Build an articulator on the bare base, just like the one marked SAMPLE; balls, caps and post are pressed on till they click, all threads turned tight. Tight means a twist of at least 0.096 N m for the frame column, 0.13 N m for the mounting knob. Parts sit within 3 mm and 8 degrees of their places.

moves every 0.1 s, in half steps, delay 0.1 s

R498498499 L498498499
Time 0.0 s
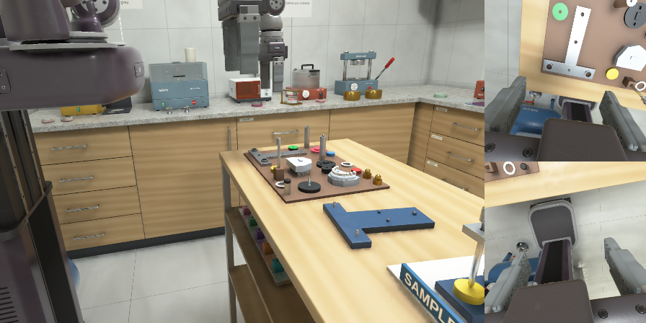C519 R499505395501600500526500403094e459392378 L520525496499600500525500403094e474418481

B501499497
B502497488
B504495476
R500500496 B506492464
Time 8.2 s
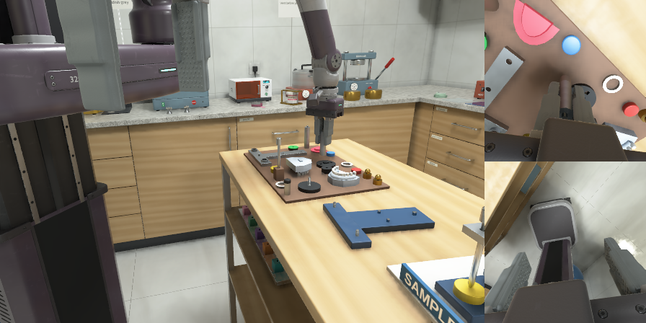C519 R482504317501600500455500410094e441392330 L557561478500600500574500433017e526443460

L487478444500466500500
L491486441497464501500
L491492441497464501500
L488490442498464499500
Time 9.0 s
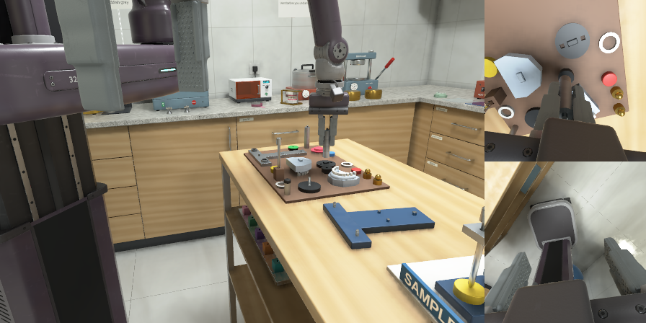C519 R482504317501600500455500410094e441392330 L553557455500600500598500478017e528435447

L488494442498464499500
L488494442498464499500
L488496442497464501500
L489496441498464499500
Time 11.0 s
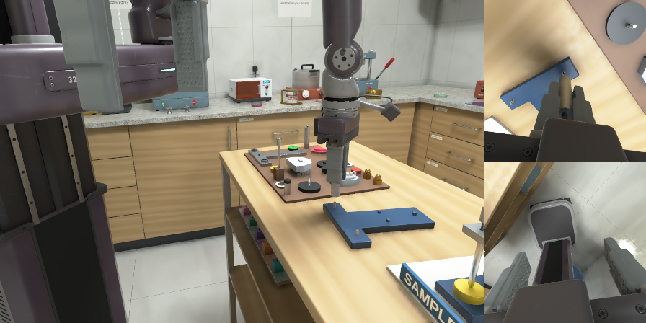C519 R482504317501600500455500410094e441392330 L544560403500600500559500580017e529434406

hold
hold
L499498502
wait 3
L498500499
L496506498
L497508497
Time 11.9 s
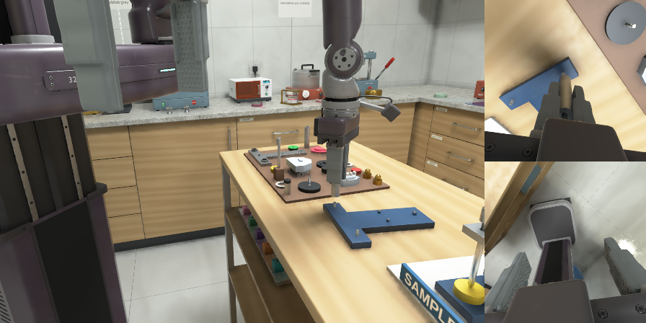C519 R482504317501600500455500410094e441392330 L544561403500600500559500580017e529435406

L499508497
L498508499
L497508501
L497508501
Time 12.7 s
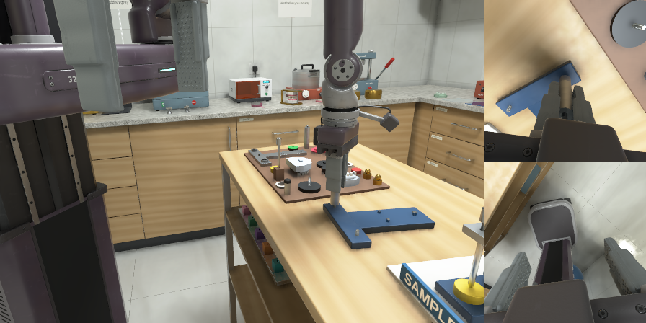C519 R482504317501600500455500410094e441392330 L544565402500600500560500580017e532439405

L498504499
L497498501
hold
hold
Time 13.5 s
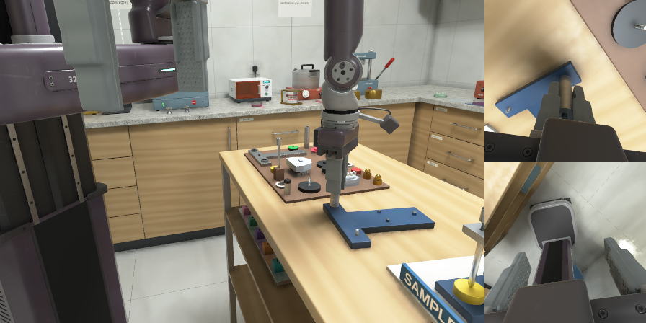C519 R482504317501600500455500410094e441392330 L544565402500600500559500580017e532439405

L497498501500548500500
L497498501500572500500
L497498501500592500500
Re503498499 L497498501500602500500e495502502
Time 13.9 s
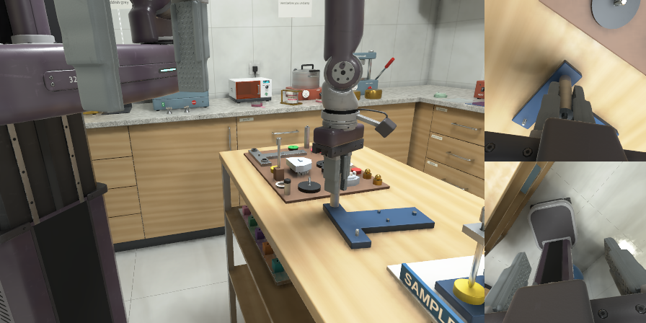C519 R482504317501600500455500410094e441392330 L544565402500600500592500540017e533439405

L497498501500602500500
Re503498499 L497498501500602500500e493504501
L498498499500602500500
Re503498499 L498498499500602500500e493502501
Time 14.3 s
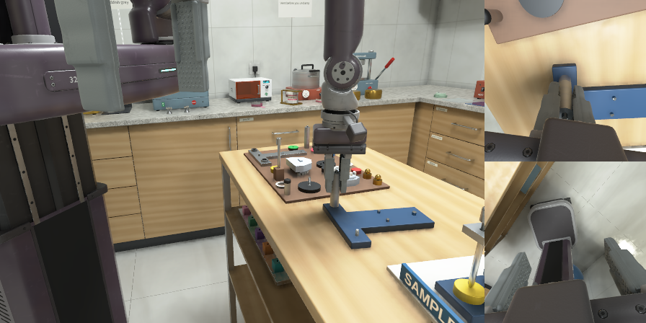C519 R482504317501600500455500410094e441392330 L544565402500600500594500465017e532439405

L497498501500602500500
Re503498499 L497498501500602500500e494502504
L497498501500604500500
Re503498499 L497498501500602500500e495502502
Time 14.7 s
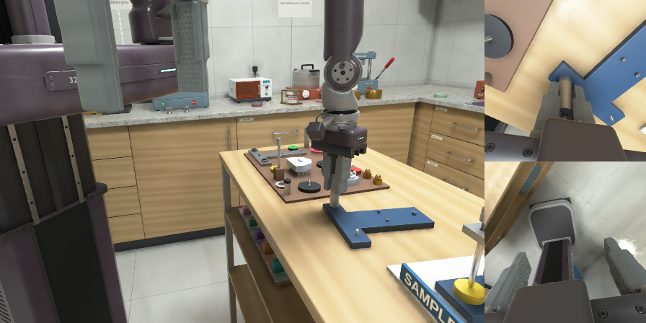C519 R482504317501600500455500410094e441391330 L544565402500600500542500409017e532439405

Re499502502 L497498501500602500500
Re500502500 L497498501500602500500e495502502
L497498501500602500500
L497498501501602498500
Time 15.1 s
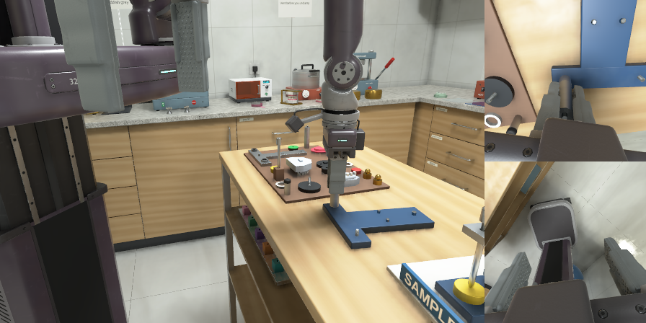C519 R482504317501600500455500410094e441392330 L544565402500600500467500406017e532439405

Re503498499 L497498501501602498500e495502502
L497498501500602500500e495502502
L497498501502602501500e494504504
L497498501502602501500
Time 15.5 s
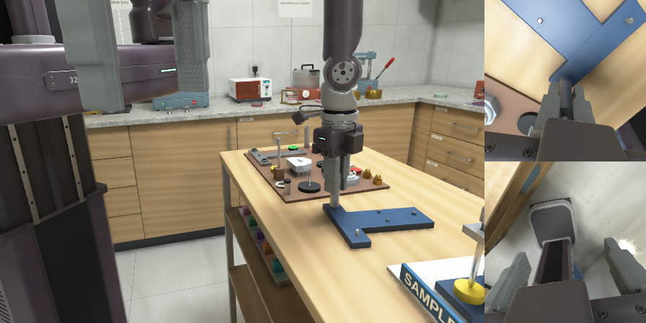C519 R482505317501600500455500410094e441391330 L544565402500600500410500456017e532439405

Re497502501 L497498501502602501500e495502502
L499498502500602500500
Re503498499 L499498502500604500500e495502502
L499498502501604498500
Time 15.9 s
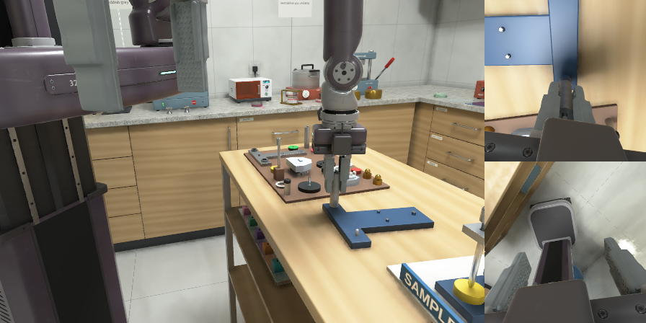C519 R482504317501600500455500410094e441392330 L543565402500600500405500532017e531439406

L499498502501602498500
Re503498499 L499498502501600498500e497500501
L499498502501598498500
Re503498499 L499498502500580500500e495502502
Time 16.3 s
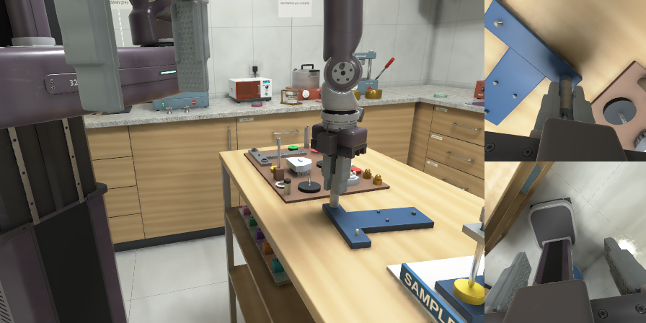C519 R482504317501600500455500410094e441391330 L544565402500600500454500589017e531439405

L499498502500558500500
L499498502500530500500
L499498502500510500500
hold
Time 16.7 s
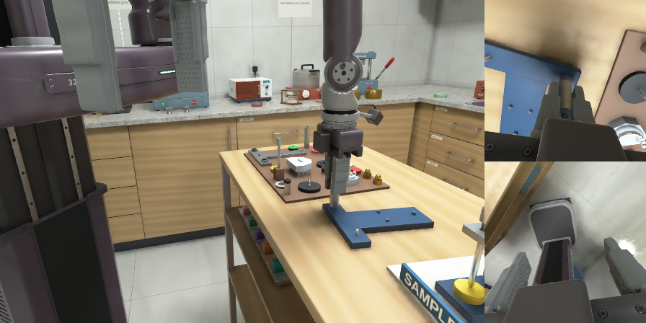C519 R482504317501600500455500410094e442391330 L544565402500600500480500598017e531439406

hold
L499498502500478500510
L499498502500452500500
L500498500498426499500
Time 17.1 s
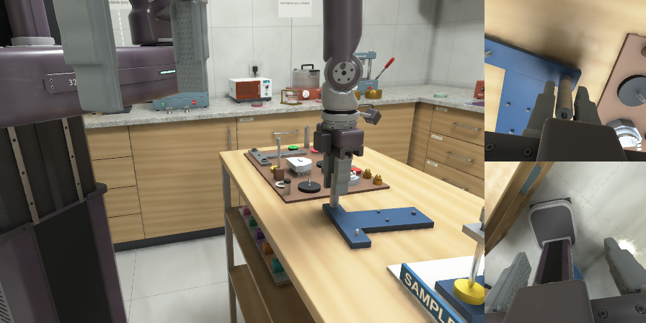C519 R482504317501600500455500410094e442391330 L544565403500600500464500593027e531439406

L498498499498408499500
L498498499500400500500
L497498501500398500500
L497498501500398500500e501500498
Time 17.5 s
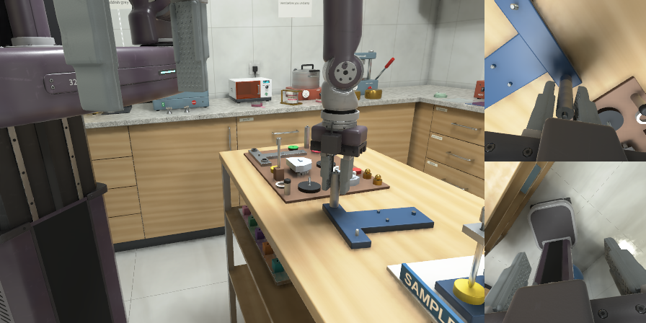C519 R482504317501600500455500410094e442391330 L544565403500600500410500544027e532439406

L498498499500400500500
Re500500500 L498498499499398502500e498502499
L497498501499398502500
L497500501500400500500e502502496
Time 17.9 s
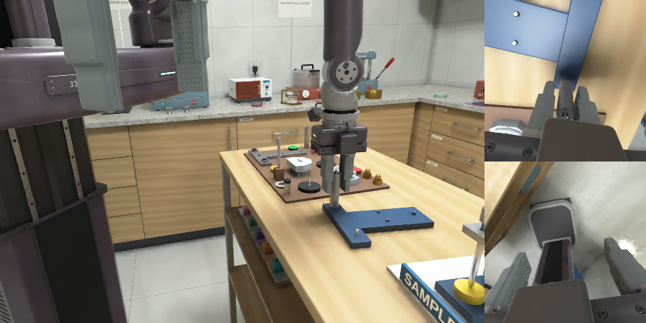C519 R482505317501600500455500410094e441392330 L544565403500600499405500469027e532439406

L498500499500400500500e501500498
L498498499499398502500e499502497
L498498499499398502500
L497498501500398500500e501500498
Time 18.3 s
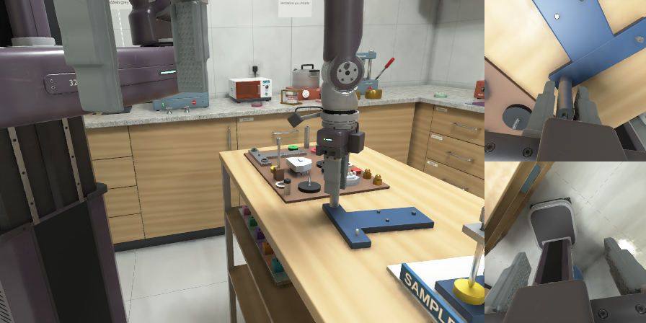C519 R482505317501600500455500410094e442391330 L544565402500600499454499411027e533439406

L497498501500398500500
L500498500500398500500e501500498
L500498500500398500500
L500498500499398502500e502500501
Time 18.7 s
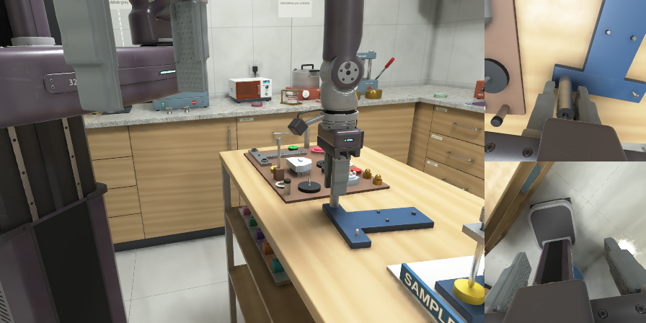C519 R482504317501600500455500410094e442391330 L543565403500600500530499405027e533439405

L498498499499400502500
L500498500500400500500
L497498501500398500500
L500498500500398500500
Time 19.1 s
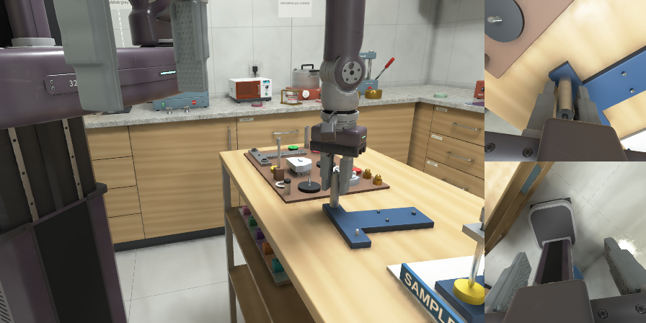C519 R482504317501600500455500410094e441391330 L544565403500600500588500453027e534439405

L498498499500400500500
L498498499500400500500
L498498499500402500500
L497498501500420500500
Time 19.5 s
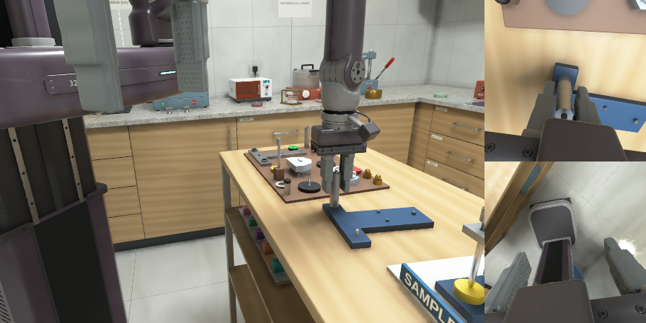C519 R482504317501600500455500410094e441391330 L544565402500600500596500528027e534439405

L497498501500448500473
L498498499500494500500
L500498500500536500500
L500498500500570500500
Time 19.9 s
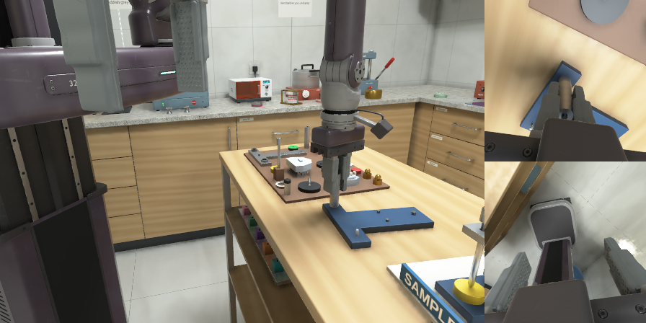C519 R482504317501600500455500410094e441391330 L543565403500600500593500537017e535439405

L498498499500592500500
Re500498500 L498498499500602500500e492502503
L498498499500604500500
L500498500501602498500
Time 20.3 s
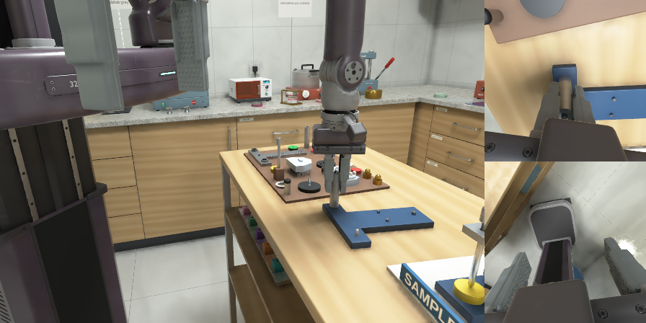C519 R482504317501600500455500410094e441391330 L543565403500600500594500465017e534439405

L498498499501600498500
L498498499501602498500
L498498499501602498500
L498498499501600498500
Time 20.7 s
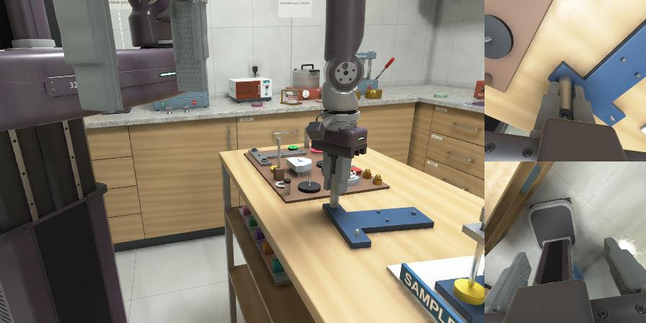C519 R482504317501600500455500410094e441391330 L544565402500600500542500409017e534439405

L497498501501602498500
L497498501500602500500
Re500498500 L497498501500600500500e495502502
L497498501500600500500
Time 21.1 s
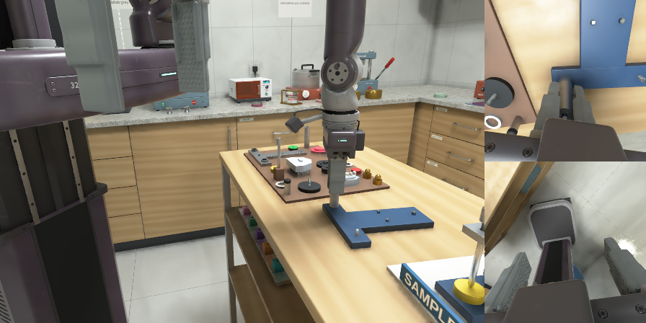C519 R482504317501600500455500410094e441391330 L544565402500600500466500406017e534439405

Re503498499 L497498501502600501500e493504501
L497498501502600501500
Re503498499 L499498502502602501500e493504501
L501498503502602501500
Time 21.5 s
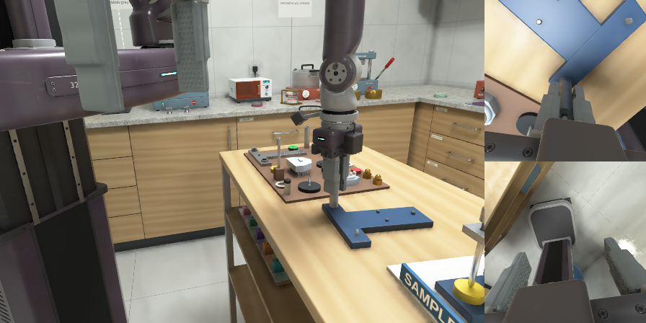C519 R482505317501600500455500410094e442391330 L543565402501600500410501457017e534439405

L501498503502600501500e496502498
Re503500499 L504498502502602501500e490504502
L504498502502600501500
L504498502500600500500e496502500
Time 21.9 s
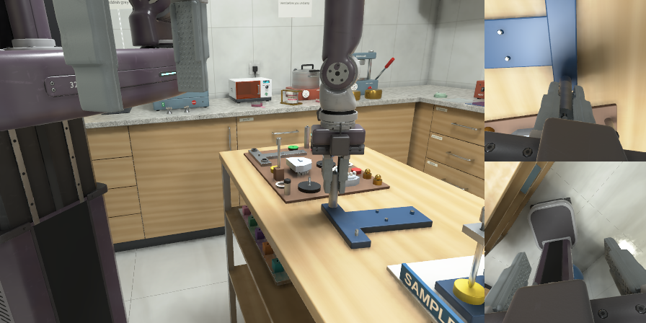C519 R481505317501600500455500410094e442391330 L543566402500600500405500532017e533439405

Re503498499 L504498502500602500500e492502503
L504498502500602500500e492502503
Re500502500 L504498502500598500500e495502502
Re497502501 L504498500500578500500e492502503
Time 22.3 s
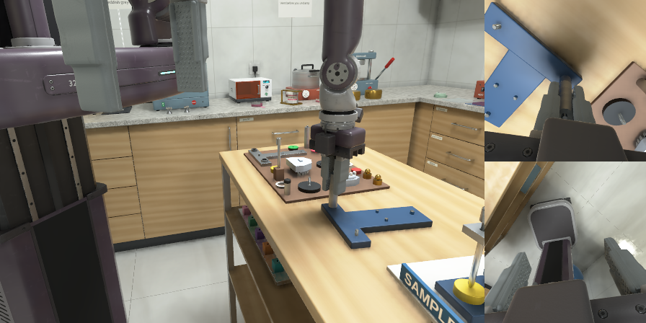C519 R481505317501600500455500410094e442391330 L543566402500600500455500589017e533439405

L504498500500556500500
L504498500498530499500
Le494502504
Re500498500 L504498500500500500500e491502505
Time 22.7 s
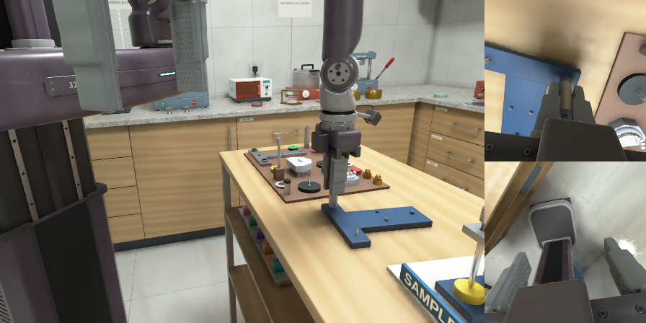C519 R482504317501600500455500410094e442391330 L543566402500600500480500598017e533439405

Le494502504
hold
hold
L500500500500500500500
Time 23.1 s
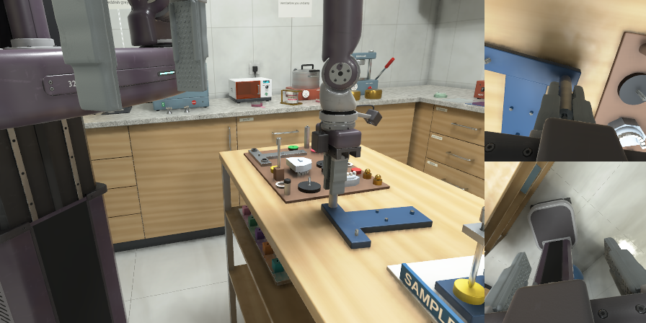C519 R481504317501600500455500410094e442391330 L543566402500600500480500598017e532439405

hold
hold
hold
L502498501498476499510
L504498500498452499500
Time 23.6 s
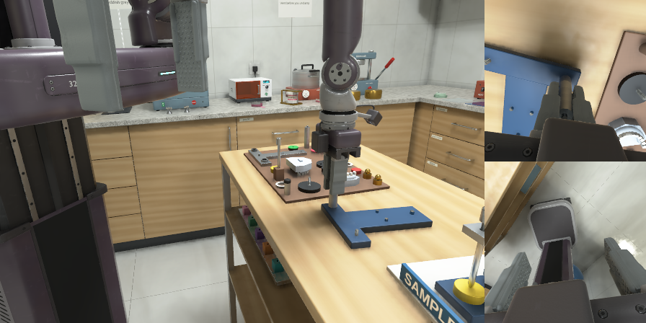C519 R482504317501600500455500410094e442391330 L543566403500600500479500598017e532439405

L504498500498426499500
L497498501500406500500
L496498500499398502500
L497498501499400502500
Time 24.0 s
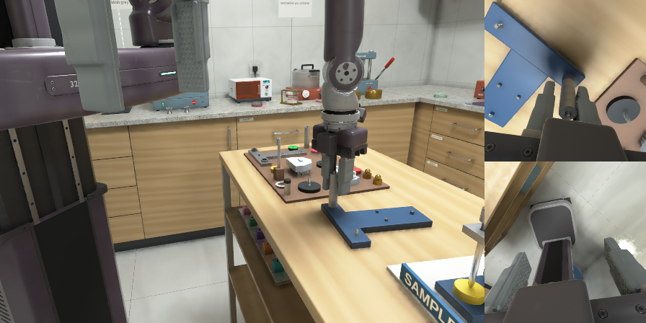C519 R482504317501600500455500410094e442391330 L544566402500600500427500568027e533439405

L499498502500398500500
L497500501500398500500
L498500499500400500500
L498498499500400500500
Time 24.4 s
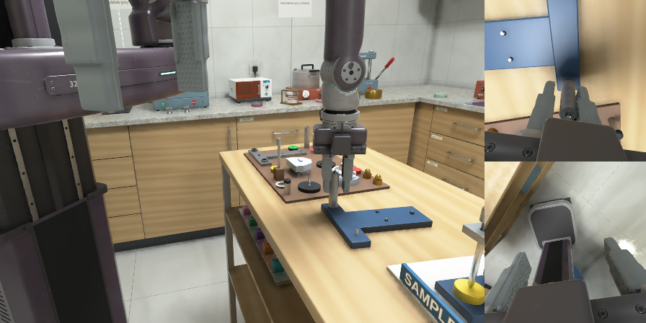C519 R482504317501600500455500410094e442391330 L544566402500600499400500497027e534439405

L496498500500398500500
L497498501499400502500
L497498501499400502500
L497500501500400500500
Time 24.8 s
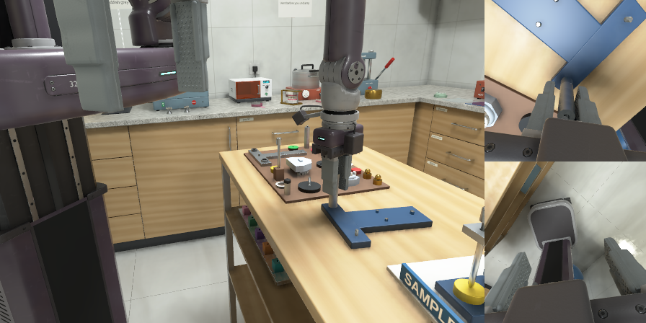C519 R482504317501600500455500410094e442391330 L544565403500600500431500428027e534439405

L498500499500400500500
L498498499497400501500
L498498499497400501500
L498498499500400500500
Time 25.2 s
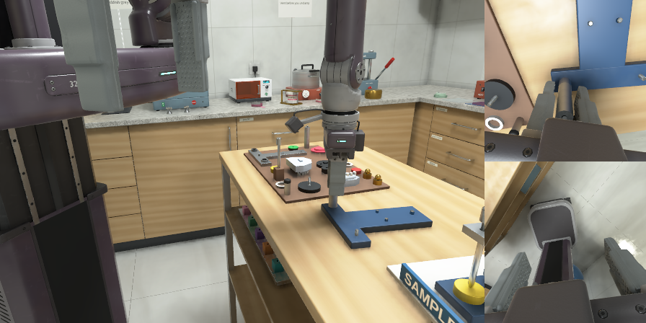C519 R482504317501600500455500410094e442391330 L544566402500600500501500400027e535439405

L497498501500398500500
L497498501498398499500
L497498501498400499500
L497498501498400499500
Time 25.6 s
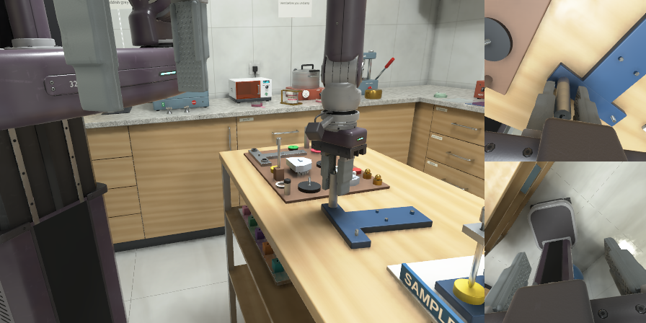C519 R482504317501600500455500410094e442391330 L544566403500600500572500430027e534439405

L496498500500400500500
L498498499500400500500
L498498499498400499500
L498498499497404501500
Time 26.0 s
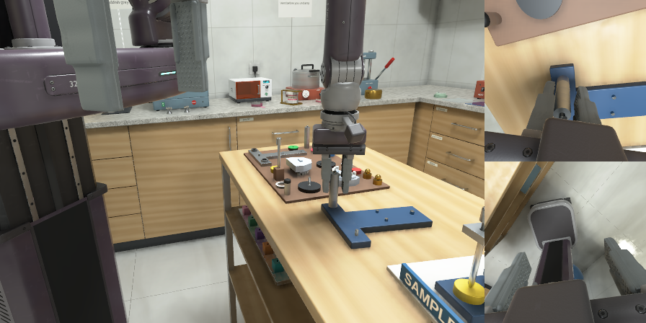C519 R482504317501600500455500410094e442391330 L544566402500600500600500501027e534439405

L498498499500422500500
L497500501500448500473
L497500501500494500500
L497498501500536500500
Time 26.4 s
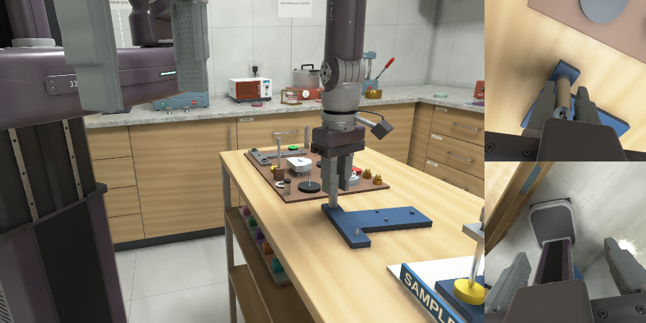C519 R482504317501600500455500410094e442391330 L543566402500600500588500548017e534439405

L500498500500570500500
L502498501501594498500
L502498501501602498500
L502498501501602498500
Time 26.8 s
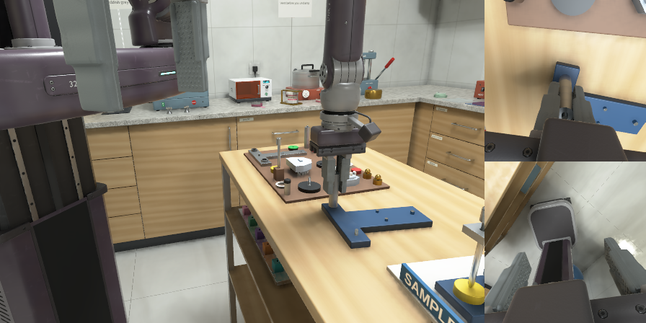C519 R482504317501600500455500410094e442391330 L543566402500600500600500494017e535439405

L502498501501604498500
L502498501501604498500
L504498500501602498500
L504498500501600498500
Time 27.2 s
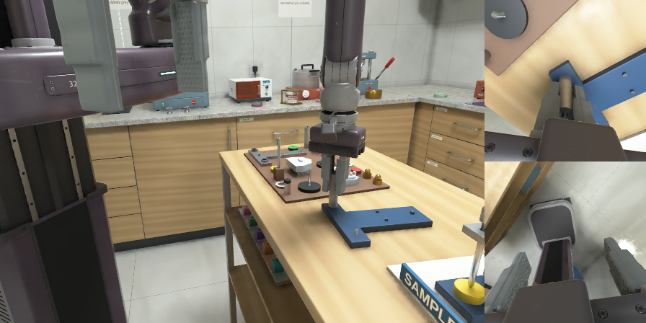C519 R482505317501600500455500410094e442391330 L543566403499600500566500425017e534439405

L504498500501602498500
L504498500501602498500
L505498498501602498500
L505498498501602498500
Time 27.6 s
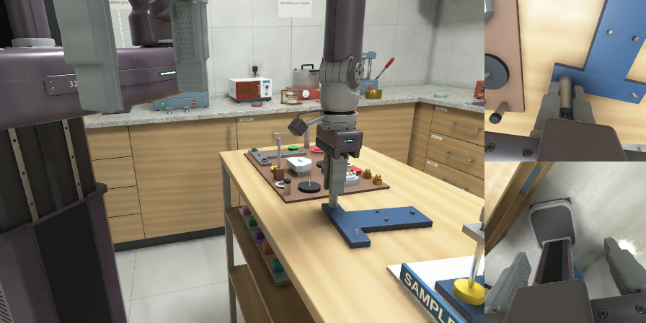C519 R482504317501600500455500410094e442391330 L543566403499600500495500400017e535439405

L505498498501600498500
L505498498501600498500
L506498496501602498500
L506498496501602498500
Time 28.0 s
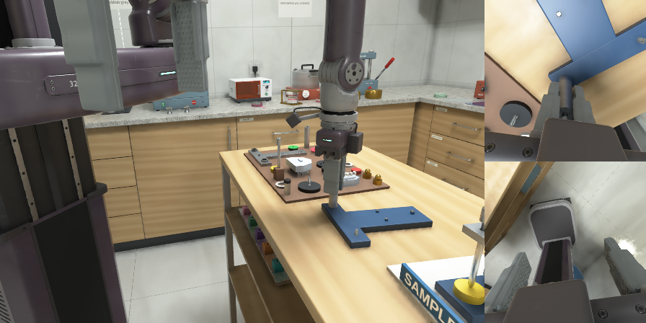C519 R482504317501600500455500410094e442391330 L543566403499600500433499426017e535439405

L504498495501602498500
Re500498500 L504498495501602498500e491500500
L504498495501600498500
L504498495501600498500
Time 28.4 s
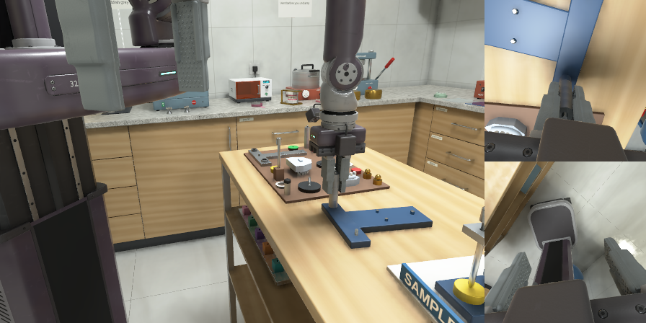C519 R482505317501600500455500410094e442391330 L543566403499600500400499504017e535439405

L502498494501602498500
L502498496499600497500
L502498496501598498500
L502498496501594498500
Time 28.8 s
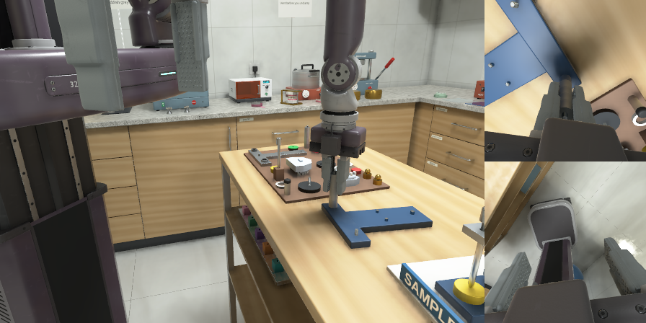C519 R482504317501600500455500410094e442391330 L543566403499600500431499572017e534439405

L502498496501580498500
L502498496501560498500
L502498496500532500500
hold
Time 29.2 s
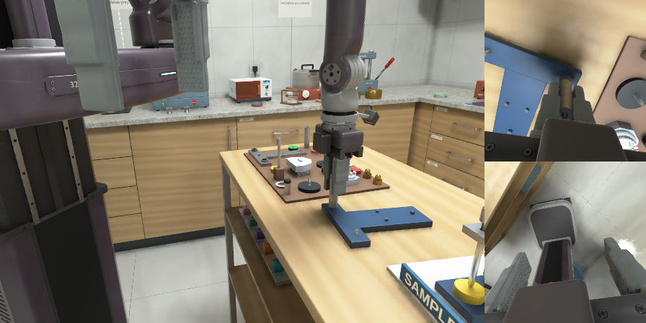C519 R482504317501600500455500410094e442391330 L543566403500600500476500597017e534439405

hold
hold
L498498499500500500500
hold
hold
